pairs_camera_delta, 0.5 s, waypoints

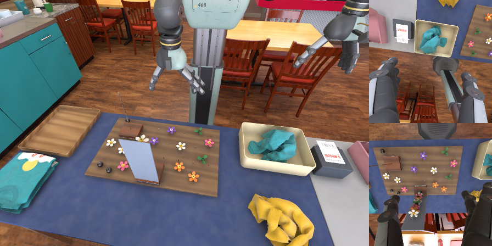R -40 -121 607, 0 69 72, 99 8 -7, 126, tips 0 -76 145, 23 101 130, 0 74 147, -23 101 130. L 451 -192 570, 0 69 72, -99 -8 7, 126, tips 0 76 145, 23 -74 147, 0 -74 147, -23 -74 147. Base. Camera 718, 0 -69 -72

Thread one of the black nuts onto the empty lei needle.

R: position x=-38 y=+10 z=+54 grip=-13 thumb thumb_x=+0 thumb_y=+11 thumb_z=+0 index index_x=+0 index_y=+1 index_z=-1 middle middle_x=+0 middle_y=-11 middle_z=+0 ring ring_x=+0 ring_y=+1 ring_z=-1 | L: position x=+0 y=+0 z=+0 | base forward=+0 left=+0 turn_left=+0.0
